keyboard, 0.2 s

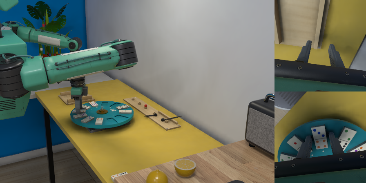R -276 645 1564, 0 100 0, 2 0 100, 42. L -348 617 1941, 0 100 0, -46 0 89, 42. Base. Camera 1461, 0 33 94, 100 0 0

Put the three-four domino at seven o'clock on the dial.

-
